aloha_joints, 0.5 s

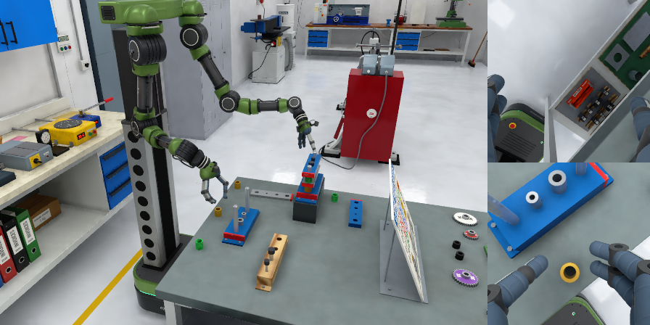R joints 30 -24 117 42 -67 74, 414 -337 956, 43 -28 -86, -55 -84 0, 44, tips 0 -31 146, 12 30 147, -12 30 147. L joints 7 22 73 42 -65 108, 692 225 980, 24 -3 -97, 58 -80 17, 126, tips 0 75 145, 12 -74 147, -12 -74 147. Torso joints 783. Base. Camera 943 -1574 1760, -29 85 -43, 95 31 -1
[0.130, 0.387, 1.277, 0.729, -1.140, 1.883, 1.00, 0.000, 0.075, 0.145, 0.012, -0.074, 0.147, -0.012, -0.074, 0.147, 0.518, -0.415, 2.044, 0.733, -1.168, 1.299, 0.35, 0.000, -0.031, 0.146, 0.012, 0.030, 0.147, -0.012, 0.030, 0.147, 0.783, 0.000, 0.000, 0.000]

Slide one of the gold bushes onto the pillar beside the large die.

[0.130, 0.387, 1.277, 0.729, -1.140, 1.883, 1.00, 0.000, 0.075, 0.145, 0.012, -0.074, 0.147, -0.012, -0.074, 0.147, 0.561, -0.364, 1.949, 0.767, -1.329, 1.196, 0.31, 0.000, -0.027, 0.146, 0.012, 0.026, 0.147, -0.012, 0.026, 0.147, 0.783, 0.000, 0.000, 0.000]
